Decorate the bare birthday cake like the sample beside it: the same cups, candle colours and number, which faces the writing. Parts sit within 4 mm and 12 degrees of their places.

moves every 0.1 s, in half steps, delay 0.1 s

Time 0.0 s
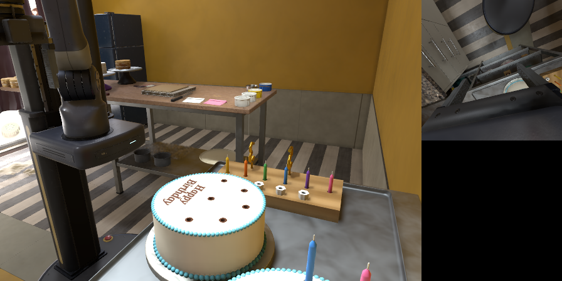C520 R414523385501600500554500584110e398444466

hold
B505502500
B517505500
B532510499
B543513499
B545514499
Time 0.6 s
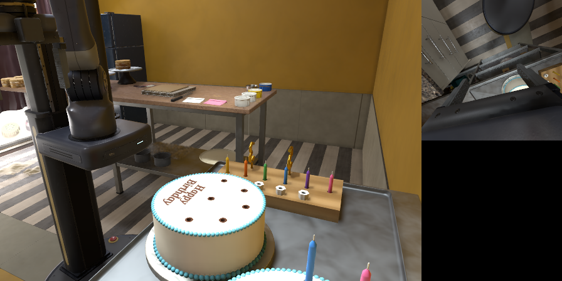C520 R423523382501600500555500584110e405444464

B539512499
B526508499
B511504500
hold
hold
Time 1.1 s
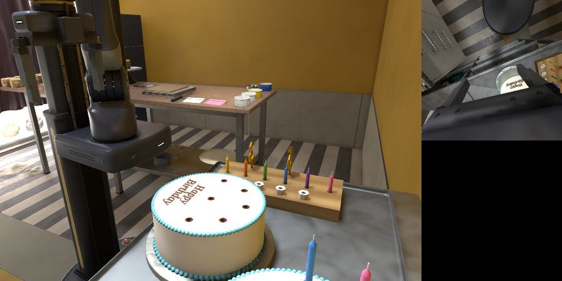C520 R439523378501600500555500584110e423444459

R500500500
hold
hold
hold
R517512509
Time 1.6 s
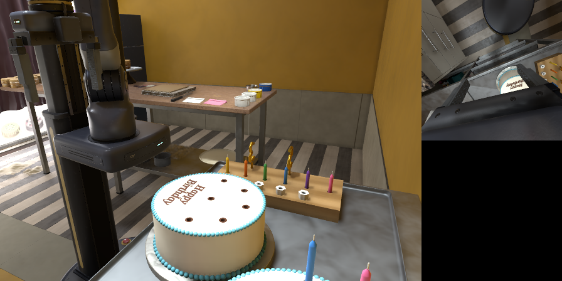C520 R438523378501600500555500584110e423444459

R536526518500498500489
R556540530500496500500
R571552536500494500476
R577556539
R577556539500496500474
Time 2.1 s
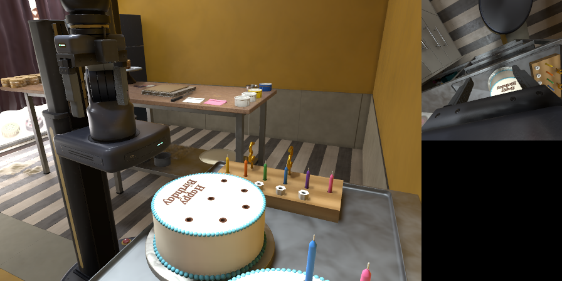C520 R452533385500600500552500585086e425444460

R577556539500494500500
R575556539500494500474
R575556539500496498500
R577556537500496498476
R575556537500494500500
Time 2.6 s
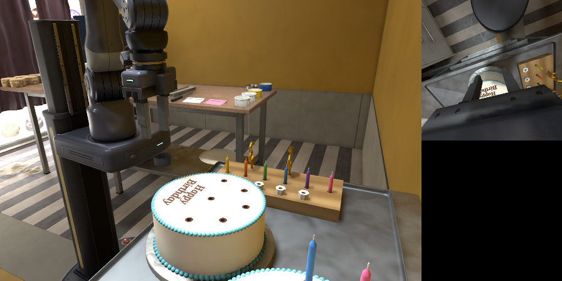C520 R473549396500600500549500587043e433446457

R575556537
R573558538500496498500
R573560538500494498500
R571558536
R567556534500496498500
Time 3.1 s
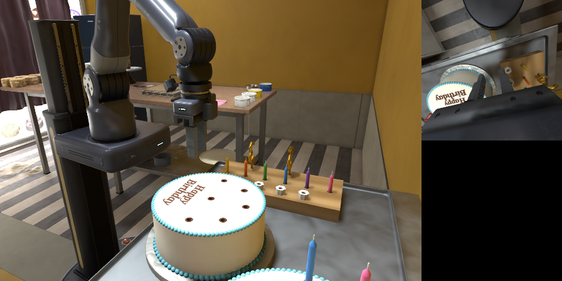C520 R494565407500600500544500590032e446451451

R549544524
R526528512
R511512506
R502502502
R498500502500500500500
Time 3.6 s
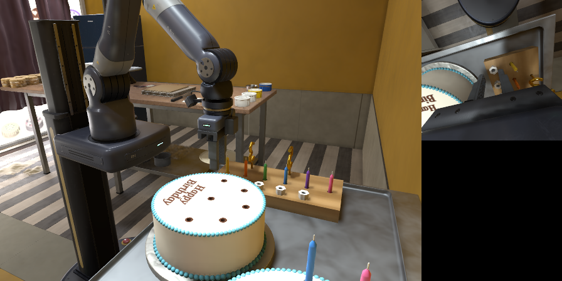C520 R504574411500600500543500590032e457456448

hold
R498500500
R500510500
R502522502500502500500
R502532502
R502534502500500500496
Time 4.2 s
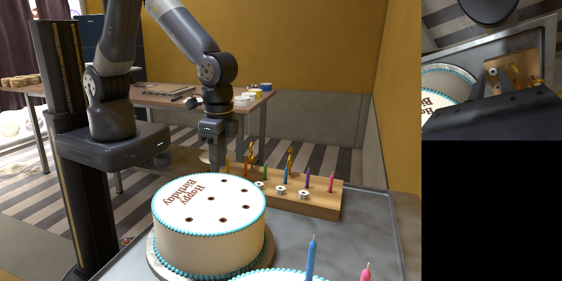C520 R504577411500600500544500590032e458457447

R502528502500500500500
R502516500
R500506500
hold
hold
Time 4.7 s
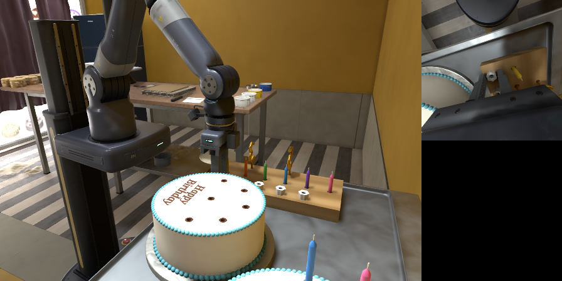C520 R505583412500600500544500590028e462460445

R498498500500500500489
hold
hold
hold
R498500502500500498497
hold
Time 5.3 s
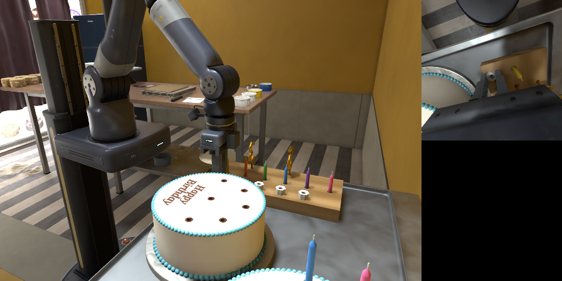C520 R505583412500600500544500590019e462460445

hold
hold
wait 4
R498480502
R498460500
R497444495
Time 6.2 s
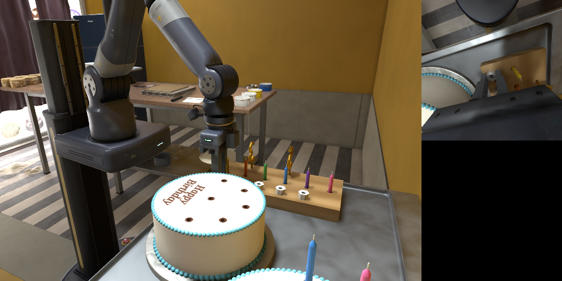C520 R505582412500600500544500590019e461459446

R496434489
R493426470
R488426449
R483436432500500502500
R481448422
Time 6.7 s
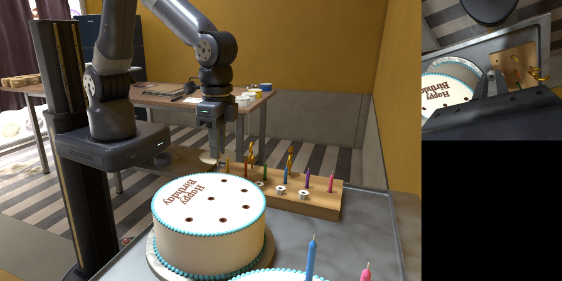C520 R503564405501600500544500590019e452453449

R480460412
R479470409
R479478409
R477484407
R477490405
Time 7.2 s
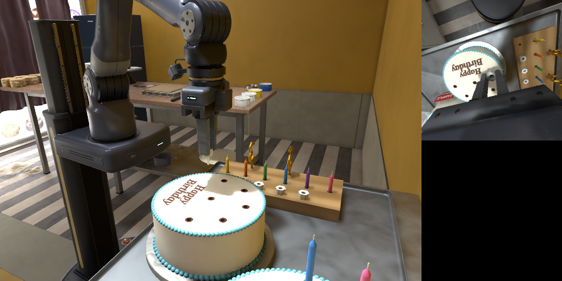C520 R498553382500600500544500590019e450457440

R478494403
R477502407
R478510411
R483518430
R487522453
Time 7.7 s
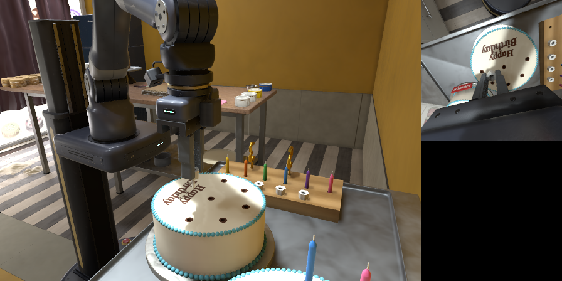C520 R492553356500600500544500590019e451467424

R494518477
R497512493
R500506502
hold
hold
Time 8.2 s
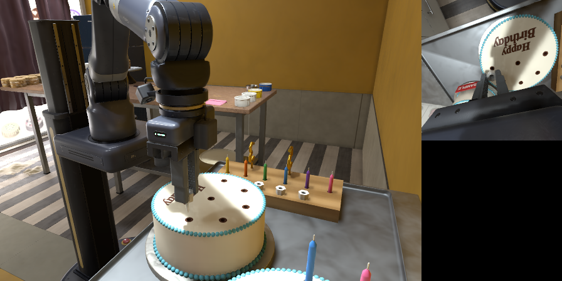C520 R491557349500600500544500590019e452472419

hold
hold
hold
R498496502
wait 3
R500508500
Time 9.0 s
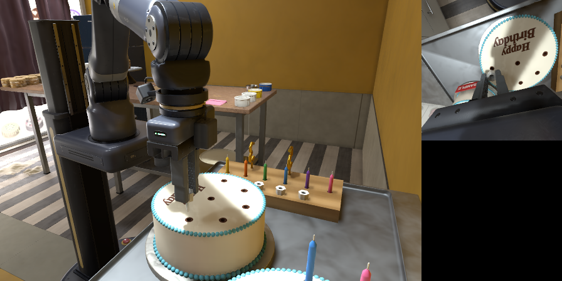C520 R491557349500600500544500590019e452472419

R500516500
R500524500
R500528500
R498530502
R498526502
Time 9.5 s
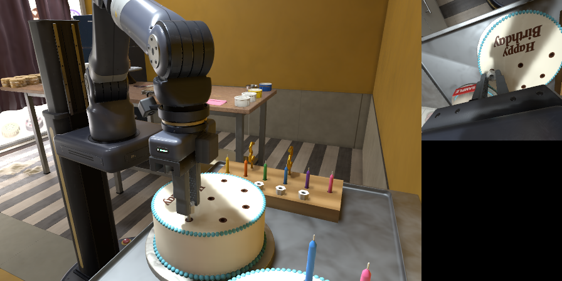C520 R491563349500600500544500590019e453474418

R498516502
hold
hold
hold
R500498500500498500508
hold
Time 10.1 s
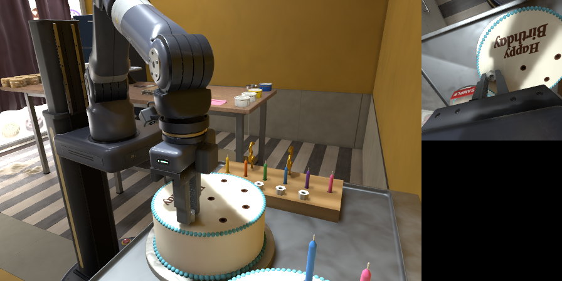C520 R491566349500600500544500590019e453475417

R498498502
hold
R498486502500502500505
R500464502
R508454524
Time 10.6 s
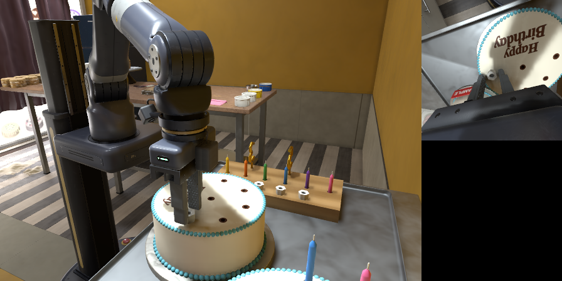C520 R491564349500600500544500590032e453475417

R525458559
R536472587
R541484596
R540494598
R539500596
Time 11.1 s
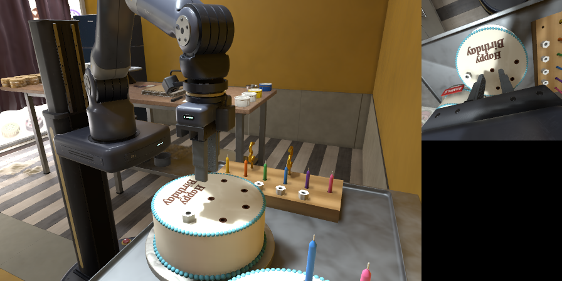C520 R500556368500600500544501590032e454465429

R540508598500498498500
R540514598
R537524593
R536536589
R533550581
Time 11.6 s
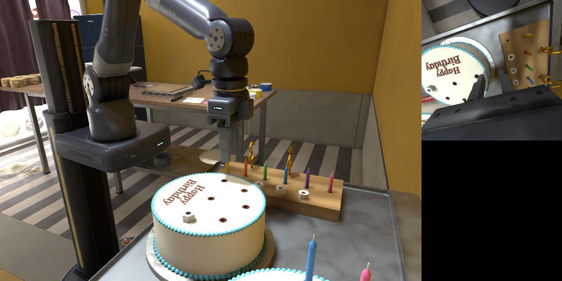C520 R511561394500600500543500590032e457458442

R526566565
R517568543
R507552521
R501528506
R498512502
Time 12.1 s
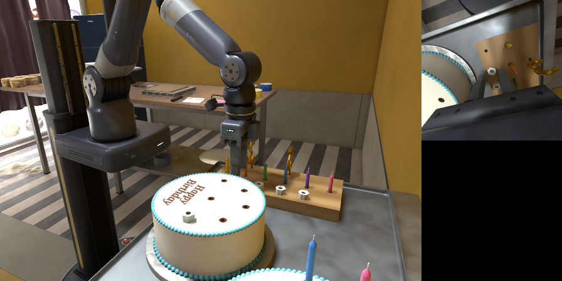C520 R516577407500600500543500590032e464462444

hold
R498498500
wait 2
R500512500
R500526500500502500496
R498526500
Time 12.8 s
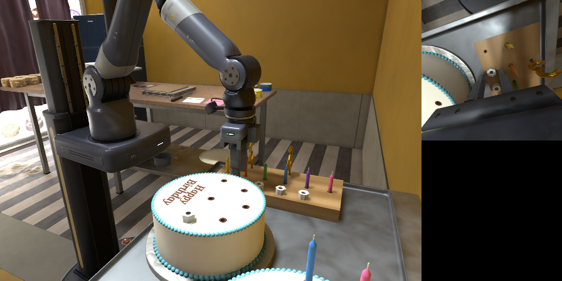C520 R516579407500600500543500590032e466463444

R498518500
R498510500
hold
hold
R498498500500500500489
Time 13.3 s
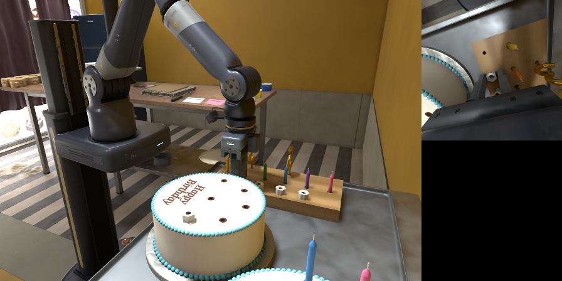C520 R516583407500600500544500590028e468465442

hold
hold
R498498502500500500496
hold
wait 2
R500482500
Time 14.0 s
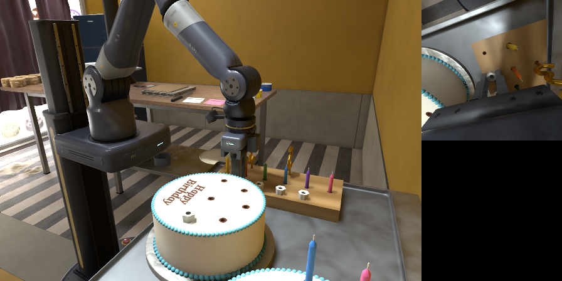C520 R516583407500600500544500590019e468465442

R500464500
R498448498
R495438495
R489428480
R484424463
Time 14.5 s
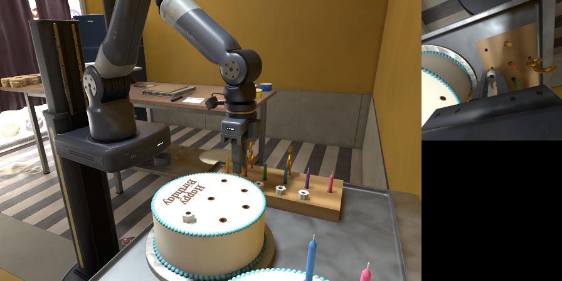C520 R516573406500600500544500590019e463461445

R479432446
R474442435
R472460426
R470474424
R474492437
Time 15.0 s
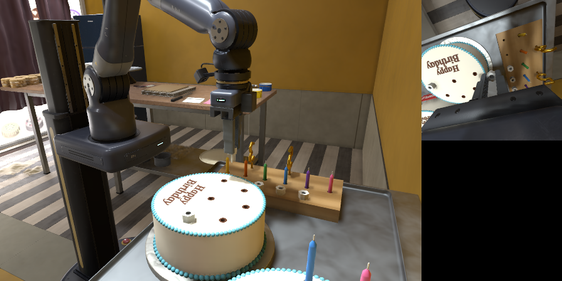C520 R510556391500600500544500590019e456458442

R481504456
R489512478
R497510493
R498506500
R498502502
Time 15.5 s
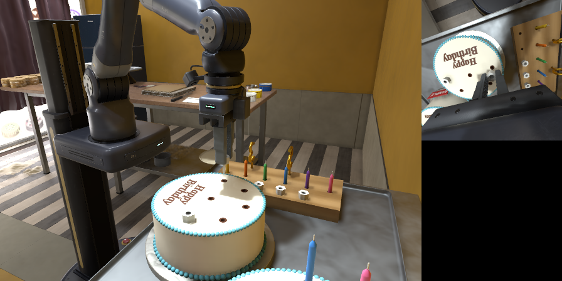C520 R506557380500600500544500590019e456461437

hold
hold
R500512502
R498524502
R498530502
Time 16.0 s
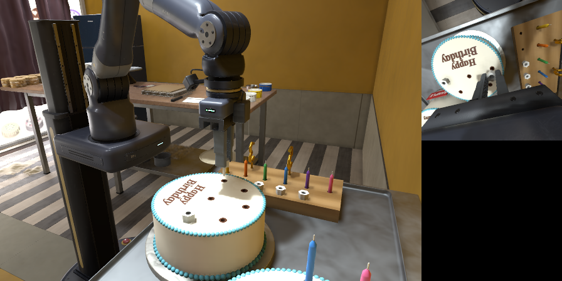C520 R506559380500600500544500590019e456461436

R498528502
R498528502
R498524500
R498514500
hold
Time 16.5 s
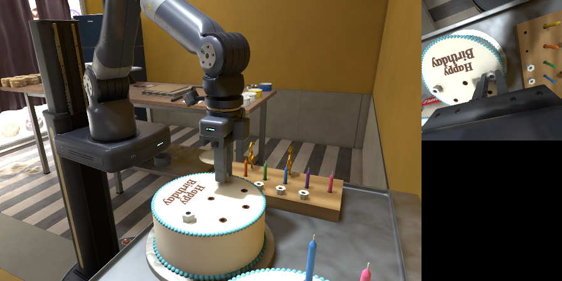C520 R506567380500600500544500590019e458464434

hold
R498498502500500500510
R498498502500500500508
hold
hold
R500486500500500500505
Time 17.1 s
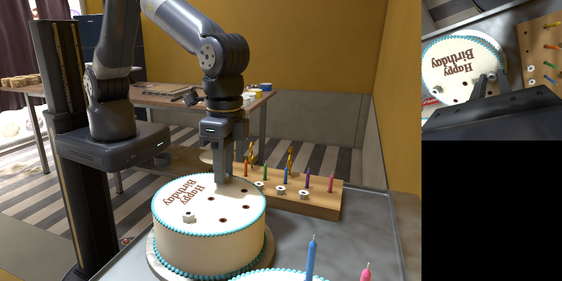C520 R506567380500600500544500590027e458464434

R502462502
R517454519
R543468544
R563496561
R566528566
